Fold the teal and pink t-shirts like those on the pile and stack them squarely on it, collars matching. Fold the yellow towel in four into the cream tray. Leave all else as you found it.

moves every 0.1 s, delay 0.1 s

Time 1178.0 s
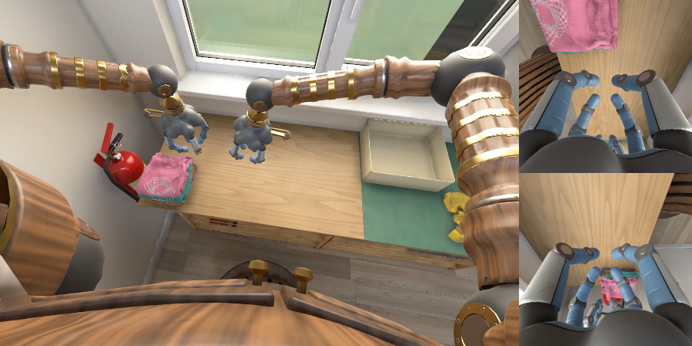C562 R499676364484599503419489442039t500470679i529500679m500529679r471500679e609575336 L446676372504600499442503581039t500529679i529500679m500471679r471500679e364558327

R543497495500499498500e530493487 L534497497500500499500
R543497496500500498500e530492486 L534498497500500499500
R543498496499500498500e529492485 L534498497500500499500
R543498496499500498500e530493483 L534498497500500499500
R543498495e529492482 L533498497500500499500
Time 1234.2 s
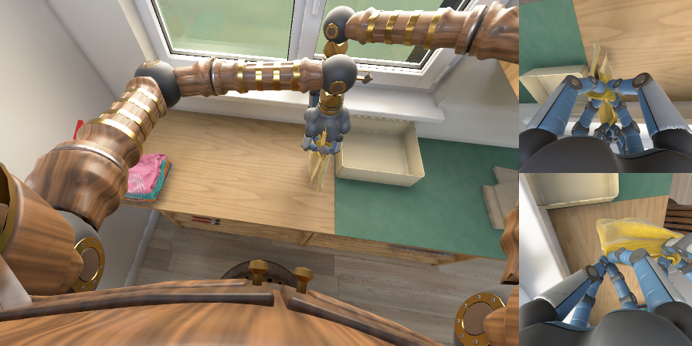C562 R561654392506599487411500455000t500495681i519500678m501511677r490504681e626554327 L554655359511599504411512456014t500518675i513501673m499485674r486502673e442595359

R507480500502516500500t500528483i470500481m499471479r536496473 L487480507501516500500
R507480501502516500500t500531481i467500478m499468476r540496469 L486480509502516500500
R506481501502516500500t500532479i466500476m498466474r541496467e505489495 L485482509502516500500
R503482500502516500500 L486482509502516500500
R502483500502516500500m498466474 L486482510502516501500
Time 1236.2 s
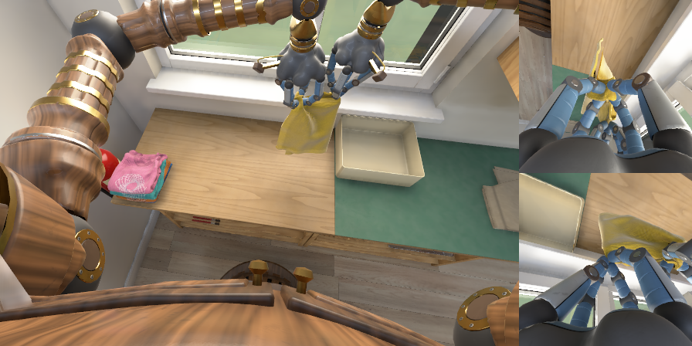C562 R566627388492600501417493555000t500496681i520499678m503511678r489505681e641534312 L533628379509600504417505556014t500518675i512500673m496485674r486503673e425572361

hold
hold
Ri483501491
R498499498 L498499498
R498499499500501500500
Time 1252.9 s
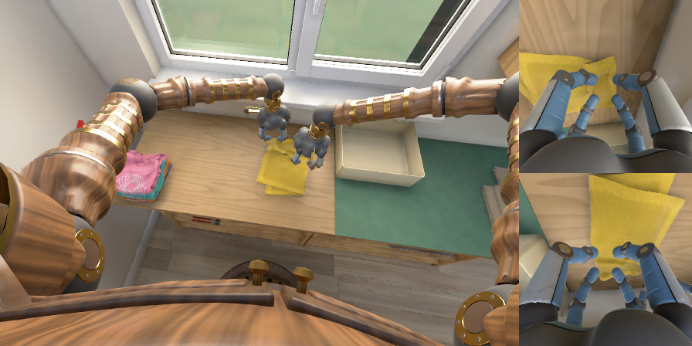C562 R550704375495599511441488580044t500468679i532500679m500532679r469500679e628574325 L521705408509599510441497581044t500532679i532500679m500468679r469500679e426605353

R485501472499500497500e489501507 L497501503500500499500
R485501478499501497500e487503508 L496501503500500498500
R485501483498501497500 L496501503
R484502489498500497500 L496501503501500499500
R483503494499500497500 L497503502501499499500
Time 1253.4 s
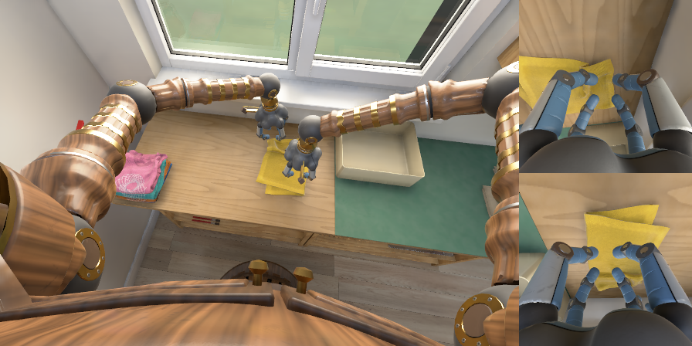C562 R542705362501600509441493580044t500468679i532500679m500532679r469500679e623575328 L519706411511599510441498581044t500532679i532500679m500468679r469500679e425606352

R479505496499500498500 L497505502
R474506497499500498500e473510512 L497506502500500499500
R470509498499500497500e466511514 L497507501
R467510500500500497500e461514514 L497509501501500498500
R463512501500500497500e460516512 L498511501
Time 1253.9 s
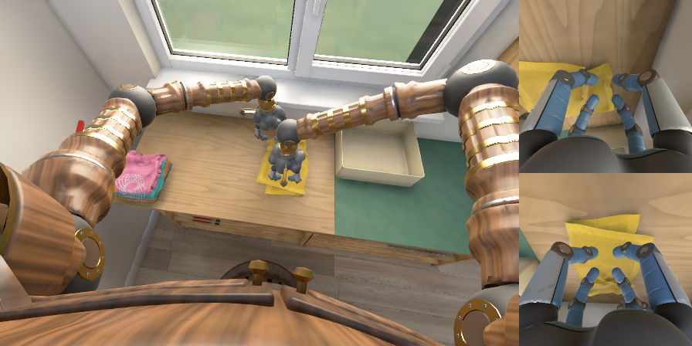C562 R529710361506600507441498581044t500468679i532500679m500532679r469500679e610580335 L518710412513599511441499581044t500532679i532500679m500468679r469500679e424608351

R461512502499500498500e459518510 L497511501
R462512502499500498500e459517508 L499510500501500499500
R466511503500500498500e461515506 L499509500
R472509502e468513504 L499508499
R479506502500500499500 L500506499
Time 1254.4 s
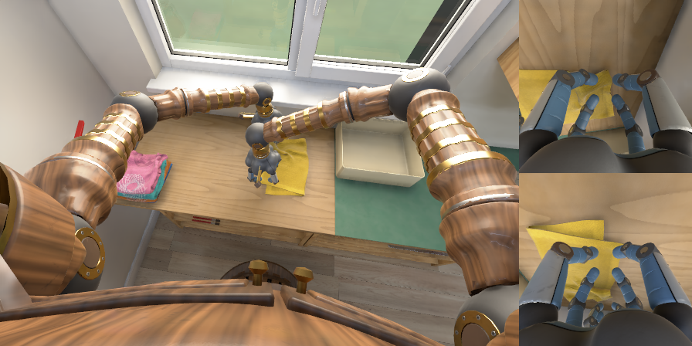C562 R509717363511599505441502581044t500468679i532500679m500532679r469500679e588588340 L517717413515598512441500581044t500532679i532500679m500468679r469500679e425612349

R489503501
hold
hold
hold
hold
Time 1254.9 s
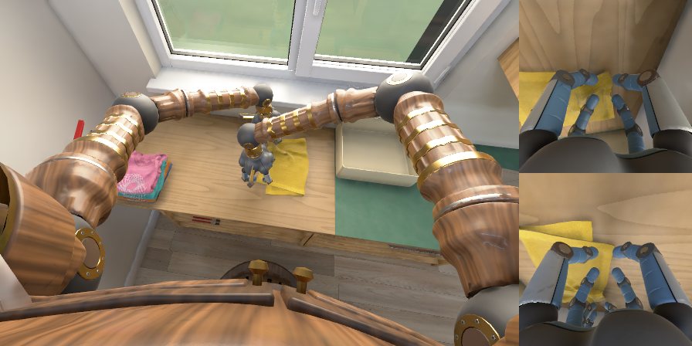C562 R505718364512599505441503581044t500468679i532500679m500532679r469500679e581590340 L517718413515598512441499581044t500532679i532500679m500468679r469500679e425612349

hold
L501499499
R501499499 L502499499
hold
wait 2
R501502499 L500501499
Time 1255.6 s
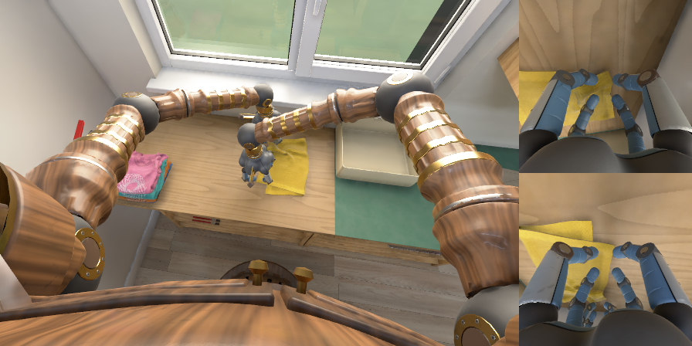C562 R505718364511599505441503581044t500468679i532500679m500532679r469500679e581590340 L517718413515598512441499581044t500532679i532500679m500468679r469500679e425612349

R502506499 L500504498
R502510499 L500509497
R502513499 L500512497
R501515499 L501513498
R501514499e494508498 L501513499
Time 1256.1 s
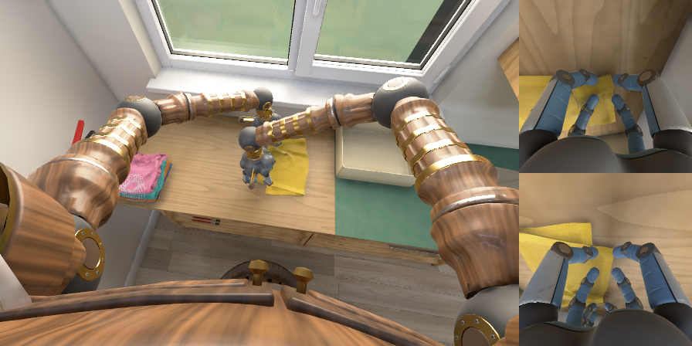C562 R506724364512599505441503581044t500468679i532500679m500532679r469500679e581595339 L517723413515598512441500581044t500532679i532500679m500468679r469500679e427615348

R501511499e495507498 L500510499
R501507499 L500506498
L500503498
hold
R501501499 L501500499
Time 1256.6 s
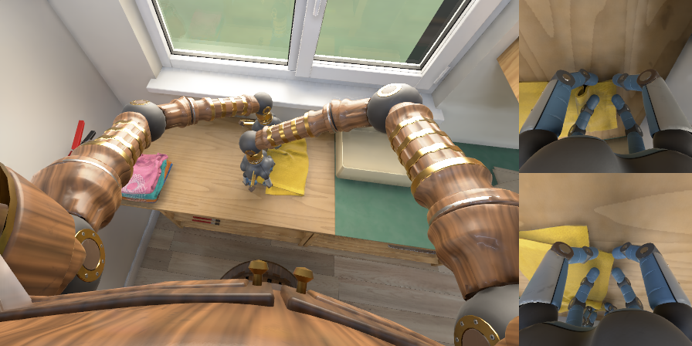C562 R506728364511599505441503581044t500468679i531500678m500532679r469500679e579597339 L517727413515598512441500581044t500532679i532500679m500468679r469500679e429617348

Li499501500
Rt500502500i499500501m500498500r502500500 Lt500496500i496500500m500503500r503500500
R502501499t500505500i497500501m500496500r505500500 Lt500494500i494500500m500505500r505500500
Ri496500501m500496500 Lt500494500i494500500r506500500
Rt500505500i496500500m500495500r505500500 Lt500494499i494500499m500505500r506500499
Rt500505500i496500500m500495500r505500500 Lt500494499i494500499m501505500r506500499
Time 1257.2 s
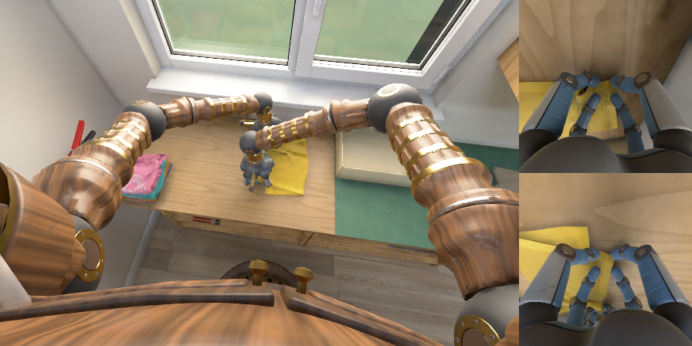C562 R505728364511599505441503581036t500473679i526500678m500528679r473500679e580597339 L517727413515598512441500581033t500525679i526500679m499472679r473500679e429617348

Rt500505500i496500501m500495500r505500500 Lt500495500i494500500m501505500r505500500
Rt500505500i497500501m500495500r505500500 Lt500496500i495500500m501505500r504500500
Rt500505500i496500501m500495500r505500500 Lt500496500i494500500m501505500r505500500
Rt500505500i496500500m500495500r505500500 Lt500495500i494500499m501505500r505500500
Rt500505500i495500500m500495500r506500500 Lt500495500i494500499m501505500r505500500
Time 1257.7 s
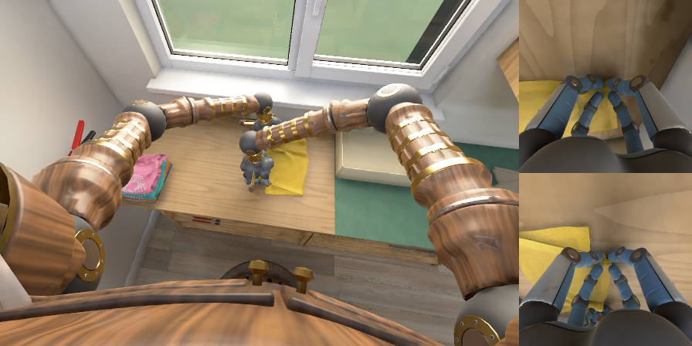C562 R506728364511599505441503581021t500480679i520500679m500521679r479500679e579597339 L517727413515598512441500581019t500518679i519500680m499479679r480500679e429617348

Rt500505500i495500501m500494500r506500500 Lt500495500i494500500m501506500r506500500
Rt500505500i496500500m500494499r507500499 Lt500494499i494500499m501506499r506500499
Rt500506500i494500500m499493499r508500499 Lt500494500i493500499m500507499r507500499
Rt500506499i494500499m499492498r509501498 Lt500494500i493500499m500502499r508500499
Rt500502499i495500499m499496498r504501498 L500501499500500500500t500499499i492501499r509500498
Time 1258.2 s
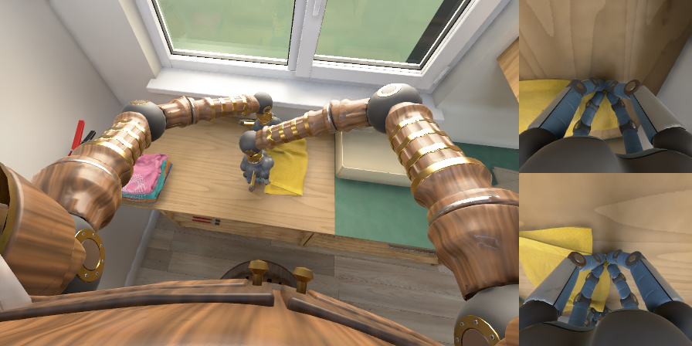C562 R506728364511599505441503581012t500486681i515500681m501517681r484499682e579597339 L517727413515598512441500581010t500512681i514499681m499482681r485500682e429617348

Rt500513493i483500491m499481490r520501489 Li494501498r511500499
Rt500522486i470500480m499468479r533501478 Lt500490495i488501493m501512494r514500492
Rt500529481i461499470m500459470r541501469 Lt500480489i475501483m501526485r527500481
Lt500472482i463501471m501537474r538500468
Rr535499473 Lt500472481i461502469m501539471r539500468
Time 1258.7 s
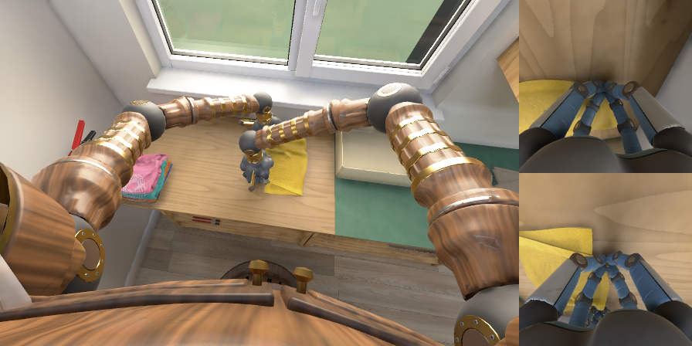C562 R505727364511599505441503581003t500490678i513502679m501513679r491501678e579597339 L517727414516598512441500581004t500508679i511497680m498485679r489499680e429617348

Rm499463471 Lm502538472
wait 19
R503500499 L502498499
R504496498 L502494499
R504491497 L503490499
R504485496t500523484i465497474m499466475r532499477 L503485499e501492505
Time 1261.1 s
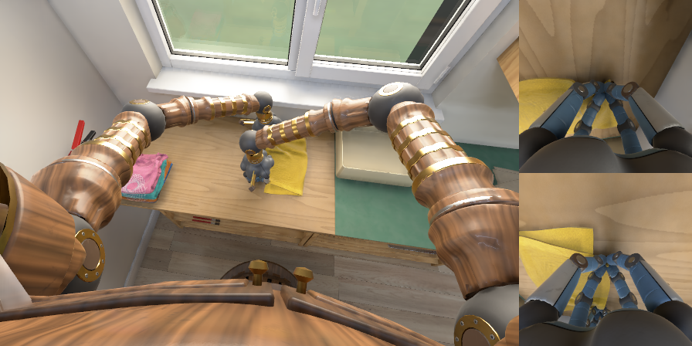C562 R506726364511599505441503581003t500490679i513503680m501513679r491501677e581595339 L518725413515598511441500581002t500507678i510497680m497485679r489499680e428616348

R504482495t500518489i472497481m499473482r525499484 L503483498e500490505
R504482496t500512493i480497488m499481489r517499491 L503483498
R503486497 L502488498
R502491497500500500500e503494501 L501492499
Rr517500490e500496501 L501495500
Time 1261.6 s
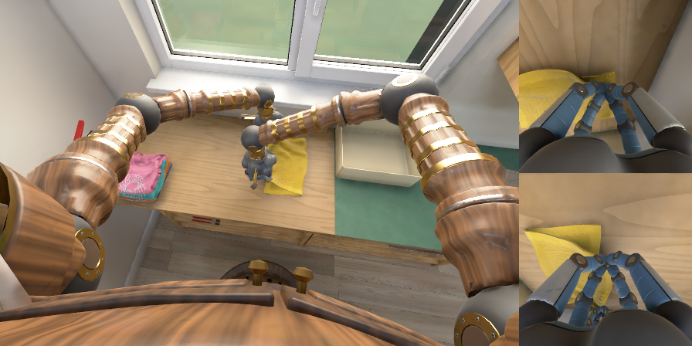C562 R508718362511599505441502581005t500489679i514502680m502514680r491500678e585591340 L519718413515598512441500581002t500507678i510496680m497486679r489499680e426613350

R501498499
hold
hold
R501499498
R503495496 L503495498
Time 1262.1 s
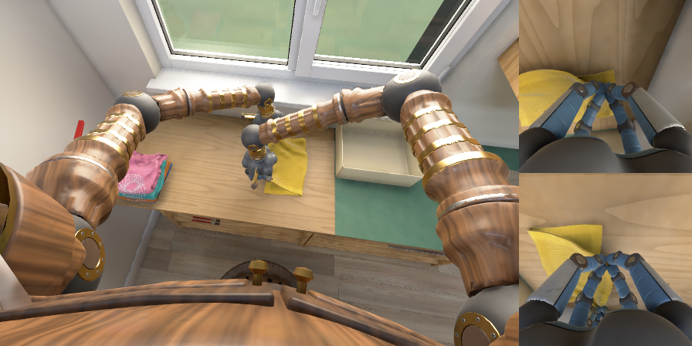C562 R508717362511599505441502581005t500489679i514502680m502514680r491500678e585589340 L519717413515598512441500581002t500507678i510496680m497486679r489499680e426612350

R507490494500500501500 L507490498500500501500
R511486491 L511485497501500502500
R515484489500500502500 L514483496501500502500
R517481488e524487497 L516481496500500502500
R519480488500500502500t500514491i477498486m498479486r519500488e523484497 L517480497500500503500
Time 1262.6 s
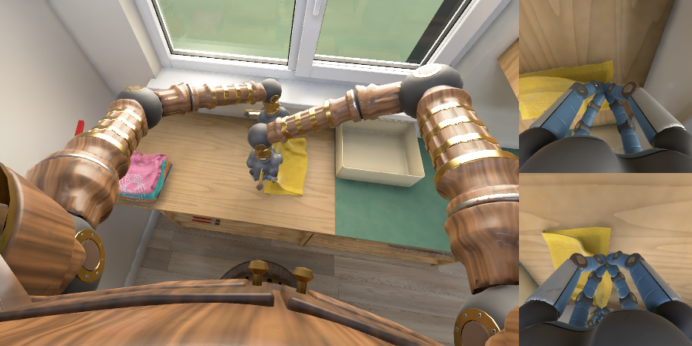C562 R514709358509599506441501581005t500489679i514502680m502514680r491500678e595584339 L524709412513598512441498581002t500507678i510496680m497486679r489499680e430608352

R520481488500500502500t500513493i479498488m498480488r517500490 L519480497500500503500
R521482489500500502500 L520481496500500502500
R522483489500500502500t500513492 L521482497501500502500
R523483489e526485492 L521483497501500502500e523490506
R524484490500500501500t500515491i477497485m498478486r519500488e526484491 L522484497501500502500e524489506
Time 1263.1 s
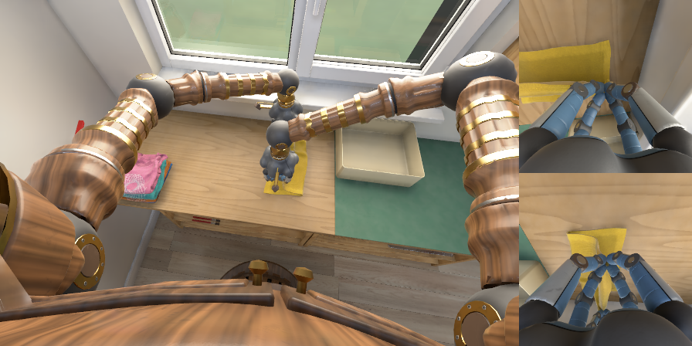C562 R526700352505600507441498581005t500490679i514503680m502514680r491500678e610575335 L535700411508599513441495581002t500507678i510496680m498485679r489499680e439602356

R525485490500500502500e528486488 L522484498e524490505
R526486490499500502500t500517490i473497483m497475484r522499486e530487486 L524485497501499501500
R526487491499500502500t500519488i470497480m497471481r526499483e527486486 L525486497
R527491491t500521485i467497476m497468477r529499479 L525489498502500501500
R527494491500500501500t500524484i464497473m497465474r532499476 L525492499
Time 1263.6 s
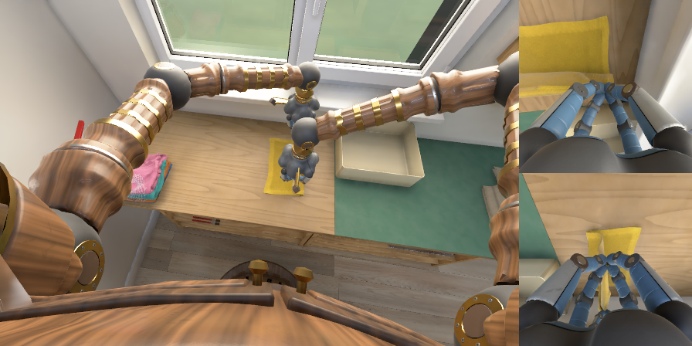C562 R538693349502600507441495581004t500490679i514503680m503514680r491501678e622568329 L547693409506599514441493580002t500507678i510496680m498485679r489499680e449598358

R527495492t500526482i461497470m497462471r535499473 L525495498502500500500
R527496493 L524496499
R525498493t500525482e517492487 L523496499
R522499494e514492489 L521497500502499499500
R518499495e511494491 L516498501
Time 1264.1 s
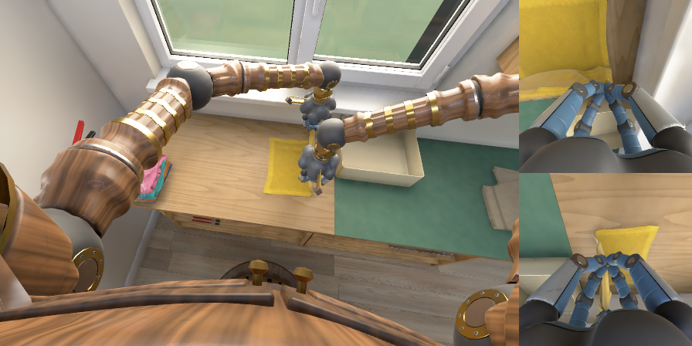C562 R553691347501600508441494581003t500491679i513503680m503514680r491501678e635563321 L561691408505599515441491580002t500507678i510496680m498485679r489499680e462597357

R513499495e508496493 L511499501502500500500
R506500496 L505499502
hold
hold
R497500496 L497499502
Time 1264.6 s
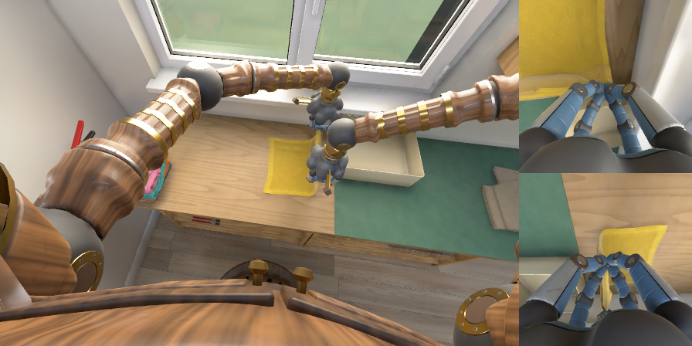C562 R559691346501600508441494581003t500491679i513503680m503514680r491501678e640560317 L566690407505599516441490580002t500507678i510496680m498485679r489499680e468596356

hold
hold
hold
hold
hold
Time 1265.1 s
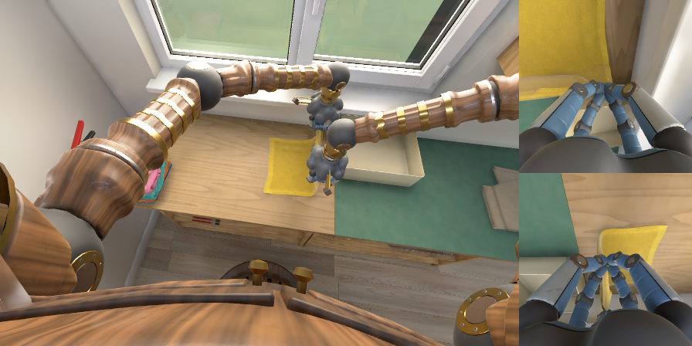C562 R559690346501600508441494581003t500491679i513503680m503514680r491501678e640560317 L566690407505599516441490580002t500507678i510496680m498485679r489499680e468596356

hold
hold
hold
hold
hold
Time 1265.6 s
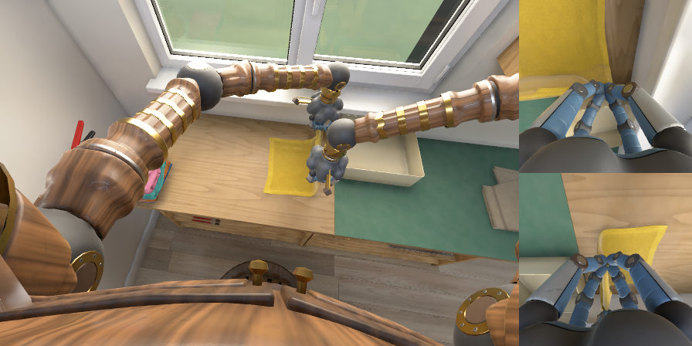C562 R559690346501600508441494581003t500491679i513503680m503514680r491501678e640560317 L566690407505599516441490580002t500507678i510496680m498485679r489499680e468596356

hold
R493501498 L492500502
R487502499499499501500 L486501501501499501500
R482503500 L480503501500499502500
R478504501499500502500 L476504501500500502500e489500502
R475506502 L474506501500500503500e487501501
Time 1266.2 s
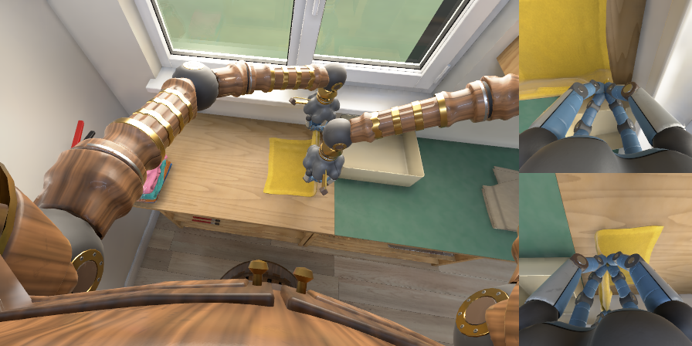C562 R553692347500600508441494580003t500491679i513503680m503514680r491501678e636564320 L560691407503599516441489580002t500507678i510496680m498485679r489499680e462597357

R474508503500500502500 L472507501500499503500e487502501
R473509502500500502500 L472509501500500503500
R474510502500500502500e483516511 L472510502500500503500
R473513501500499503500e482516511 L473513502500500503500
R473514501500499503500 L473514503500500503500
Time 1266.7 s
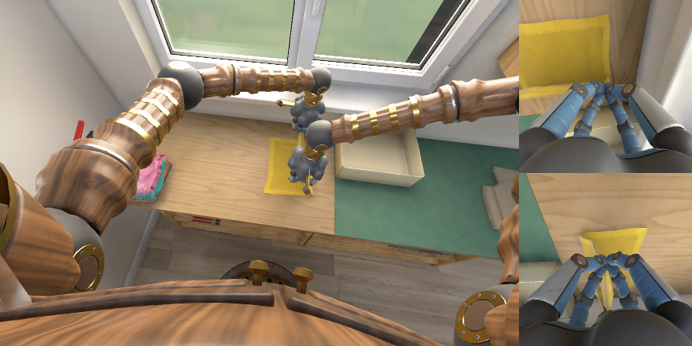C562 R540697349496600507441492581003t500491679i513503680m503514680r491501678e628572325 L546696408498599516441486580002t500507678i510496680m498486679r489499680e454598357

R475515501499500502500 L475515502500499503500
R476516501500500502500 L476515502500499503500
R477518500500500503500 L478516501500500503500
R478519500500500503500 L479518501500500503500
R479520501e484520505 L480519501e498507498
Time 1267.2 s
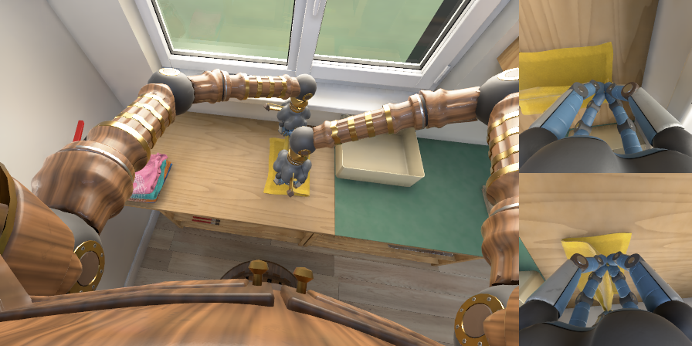C562 R529705350492599506441490580003t500491679i513503680m503514680r491501678e622580328 L535704409493599515442484580002t500507678i510496680m498486679r489499680e449602356

R480522501501500502500e482520505 L482520501501500502500
R483523501501500503500e487522501 L483522501501500503500
R485524499e488522500 L486523500501499502500
R490524499501500502500e489521499 L491522500
R493522500e491517499 L494519500501500501500
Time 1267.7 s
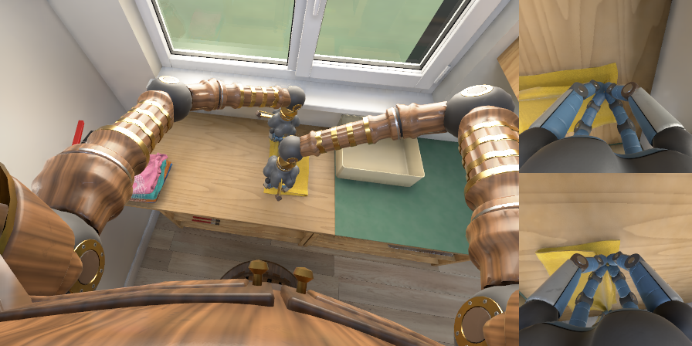C562 R519717351488599507442487580003t500491679i513503680m503514680r491501678e614591330 L525717410489598516442481579002t500507678i510496680m498486679r489499680e448606355

R495518499 L496515500
R497513499 L497512499
R498508498 L499506499
hold
hold
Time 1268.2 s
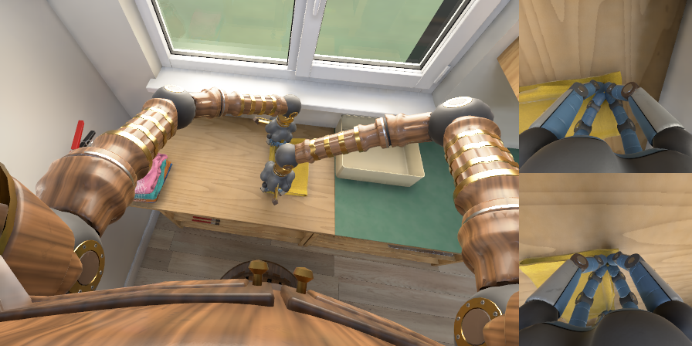C562 R517725351487599508442486580003t500491679i513503680m503514680r491501678e611597329 L523725411488598516442480579002t500507679i510496680m498486679r489499680e449610353

hold
R499501498t500524483i462497471m497463472r534499474 L499501499t500476483i463504471m502535474r537501471
R498501498t500510491i478497483m497478483r518499485 Lt500490491i479504482m502521484r521501482
Rt500488498i505497495m497507497r490499498 L499500498t500515500i508504496m502495496r492501496
Rt500476501i520497499m497524501r479499500 Lt500523500i527503500m502478500r476501499
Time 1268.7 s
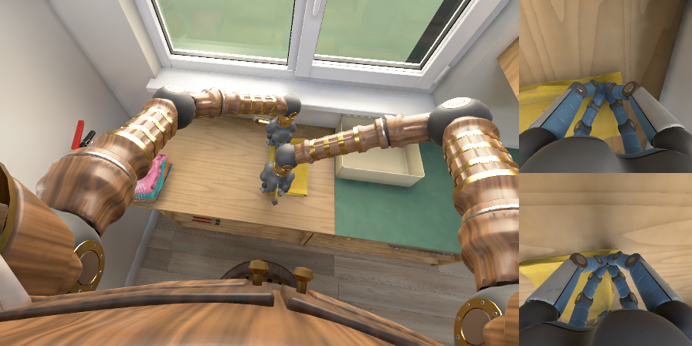C562 R517725351487599508442486580004t500490678i514503679m503514679r491501676e611598329 L523725411488598516442480579003t500509678i511497678m498486677r489500678e449610353

Rt500477502i526498501m497526501r472500503 L499498499t500525502i528502501m502474503r474500501
R500498499t500481501m499520501r471500503 Lt500519501r478500503
R500497499t500492501i509500501m500507500r477499503 L500497499t500509501i508500501m500492502r490500502
R500497499t500497500r484499501 L500497499i501500501r497500501
R500497499m500499500r491500501 L500496499
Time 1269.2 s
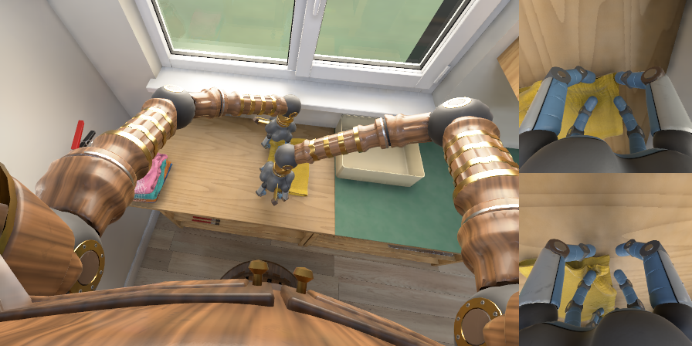C562 R517725351487599508442486580058t500462679i538500679m500539679r454500678e611597329 L523724411488598516442480579057t500538679i539500679m500462679r462500679e449610353

R500496499r497500501 L499495498
R500495499r501500501 L499494498
R500495500r508500500 L500494499m500501500
Rr510500500
R499498499
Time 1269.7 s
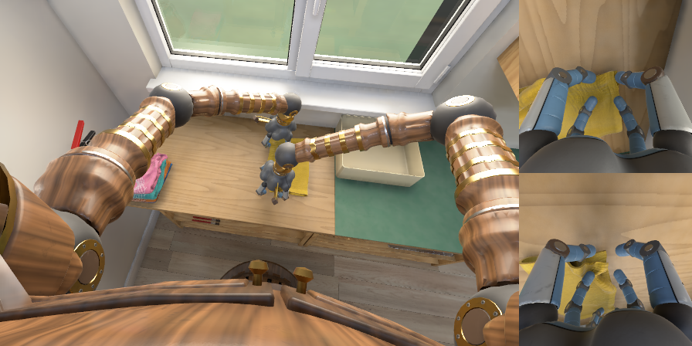C562 R517723351487599508442486580056t500462678i538500679m500538679r457500679e612596329 L523722410488598516442480579057t500538679i538500679m500462679r462500679e448609353

Rr505500500 L499499499
hold
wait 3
R499500498
hold
hold
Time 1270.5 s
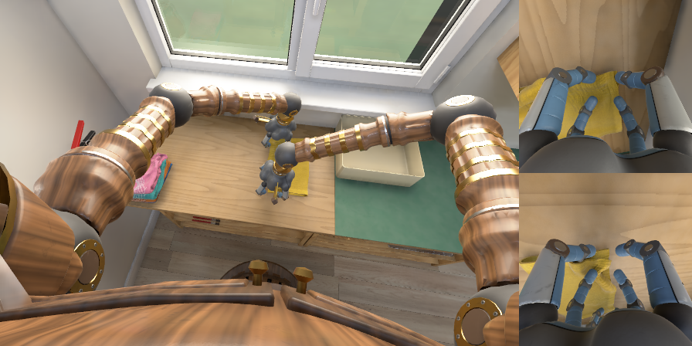C562 R517723351487599508442486580056t500462678i538500679m500538679r462500679e612596329 L523722410488598516442480579056t500538679i538500679m500462679r462500679e448609353

hold
R501492499500496500500 L499492498499500498500
R502484499501493499500 L498484498499500497500
R503478499501490499500e500477507 L497478498498500496500
R505477499502487499500e502473507 L497477496498500495500
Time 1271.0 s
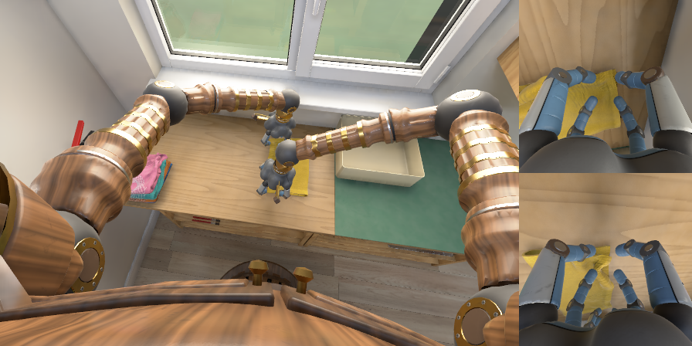C562 R517718350487599507436486576056t500462678i538500679m500538679r462500679e612593330 L522718410491598515442482579056t500538679i538500679m500462679r462500679e444608354

R509480499502485499500e504473505 L496481496498500496500
R512485499501483498500 L495487495498501497500
R516488500501482498500 L495490495497501497500
R519490501502483499500 L495491495497500497500
R521490502502483499500 L495492494498500497500
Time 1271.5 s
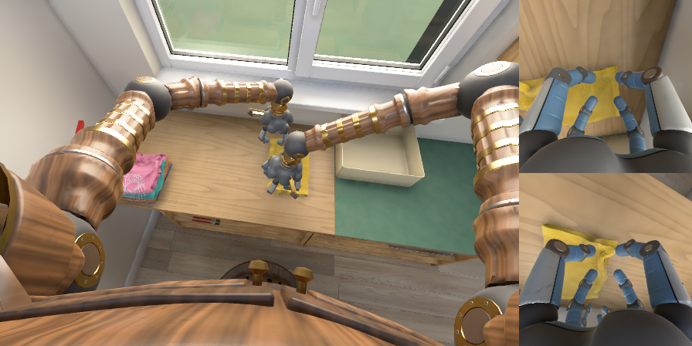C562 R525709351487599507414485549056t500462678i538500679m500538679r462500679e617577332 L520709408499599511441491580056t500538679i538500679m500462679r462500679e434605354

R524492503501483498500e513486495 L495493493498500497500
R524493504501483498500e517493491 L494494493498500497500e491497500
R524493504502482498500e515491492 L495494493498500497500e492497500
R523495505502482498500e515493492 L495495492498500497500e492502498
R522496506501483499500e516498490 L496496491497500497500
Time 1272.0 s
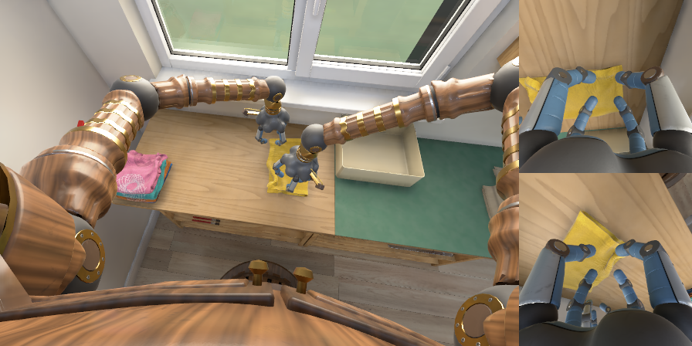C562 R537705354488599506403487520056t500462678i538500679m500538679r462500679e624571329 L518706405504600508441496581056t500538679i538500679m500462679r462500679e427604354

R520497508501483499500e511497493 L496497491497500497500
R519498509502483498500e509499494 L497497491498500498500
R517499511502483498500e508504494 L497497489498500498500
R516500513501483499500e507501495 L497497488498500497500
R515500516501482499500e500499500 L497498486498500497500
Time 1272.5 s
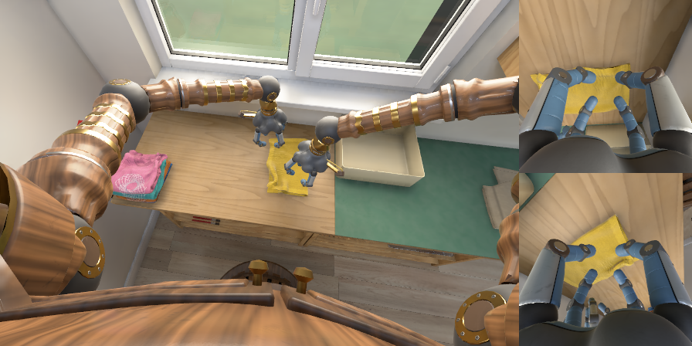C562 R548704359488599505401489487056t500462678i538500679m500538679r462500679e631570324 L516705400509600503441503581056t500538679i538500679m500462679r462500679e421605352

R515499520501482499500e501503499 L497498485498500498500
R515499522501482499500e504511496 L497498484498500498500
R515499524502483499500 L497498484498501498500
R513499523502484499500 L497499484498501498500
R510499522501486499500 L497498485498500498500
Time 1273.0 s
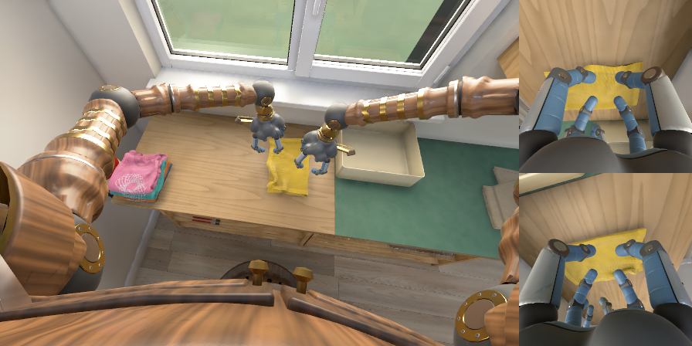C562 R557704373489599502413491452056t500462678i538500679m500538679r462500679e633571322 L515704391513599499442508581056t500538679i538500679m500462679r462500679e413607349

R507500518501489499500 L498499487
R506499513501492499500 L498499491499500499500
R504499507501495499500 L499499494
hold
hold
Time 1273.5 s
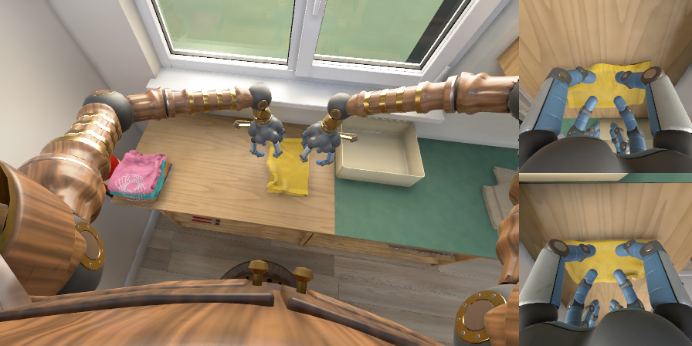C562 R560704379490599501420493440056t500462678i538500679m500538679r462500679e632572323 L515704387515599498442511581056t500538679i538500679m500462679r462500679e411608347

hold
R502499498500500501500t500504500i495500500m500495500r505500500 L501504498500499502500t500497499i497500499m500504499r503500499
R505500498500500502500 L502509496501498505500t500491497i488500496m500512496r512500496
R509501498501499504500t500504500e509504493 L504516493501497509500t500497499i497500499m500504499r503500499
R510501497502498505500t500505498i491500497m500492497r509500496 L504521492502495512500t500493497i490500496m500510496r510500496
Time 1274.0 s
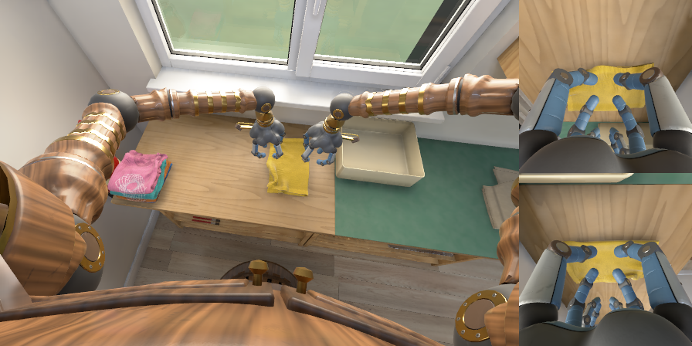C562 R562704379487599502420491440049t500466678i534500679m500534679r466500679e633572322 L515707386510599499440507579044t500532677i531500677m500469677r469500677e414609348

R509501498501499505500t500501500i499500500m500499500r501500500 L505523493503495513500t500503502i504500502m500495502r496500502e539502508
R507501498501499505500t500504498i493500497m500493497r507500497 L504523495503496513500t500503502e541501507
R504504499501499504500t500499501i503500501m500502501r497500501 L502524496502497512500
R501506499501499504500 L502524498502498509500
R499505500501500503500m500504502r495500502 L500518499501499505500
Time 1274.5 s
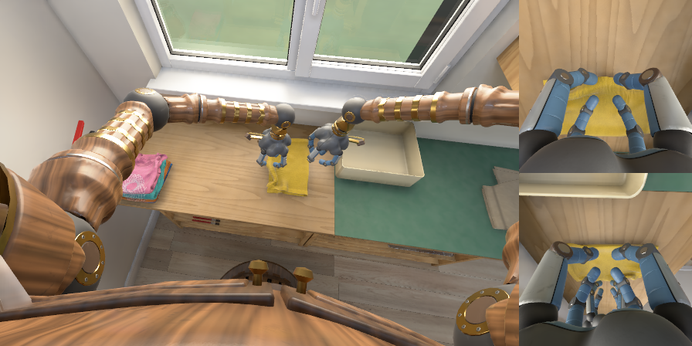C562 R565707379478597503423485438043t500468678i531500678m500531678r470500678e639577316 L516722384485599502434488574049t500534679i534500679m500466679r466500679e434612351

R499504500501500502500t500499501 L500512498501500503500
L500505499
R498500498 L502501499
L503499499
L505500498
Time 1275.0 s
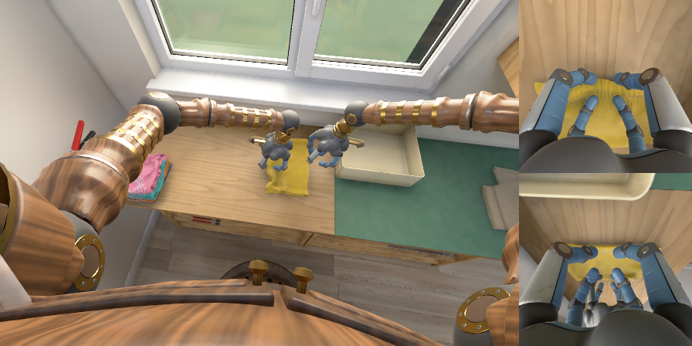C562 R565708379476597504424484438045t500467679i532500678m500532679r467500679e641578315 L517726384483598503434486574049t500534679i534500679m500466679r466500679e439614351

L506500499
L506500499
L505499498r499499501
L505499498
L504500499m500498501
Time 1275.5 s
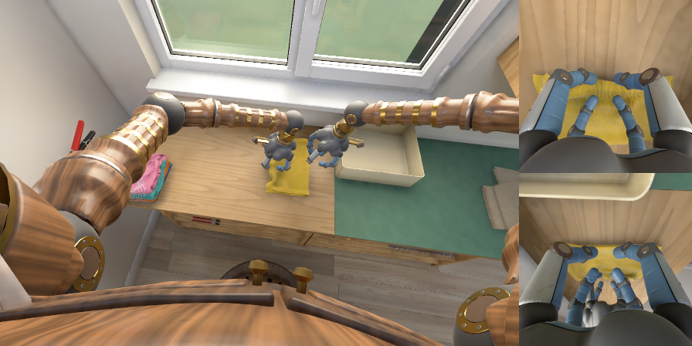C562 R565708379476597504424484438045t500467679i532500678m500532679r467500679e640578315 L521726383483598503434486574049t500535679i534500679m500466679r465500679e442614351

L503500499
L502499499
Lr499499500
Lm499498500
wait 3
L498500499m499499501
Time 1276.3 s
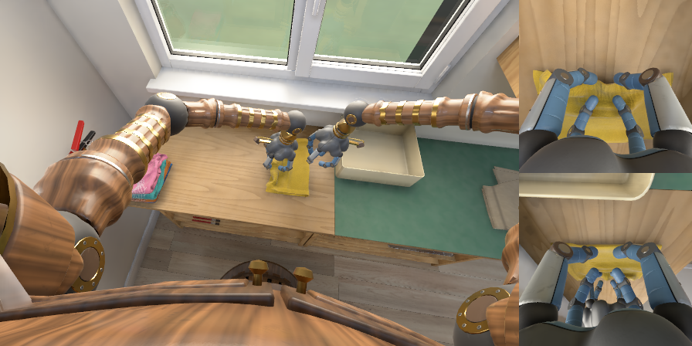C562 R565708379476597504424484438045t500467679i532500678m500532679r467500679e640578315 L522726383483598503434486574050t500535679i534500679m500465678r465500679e443614351

hold
hold
hold
R495501500
R492503500
R488506501 L498500499500500499500
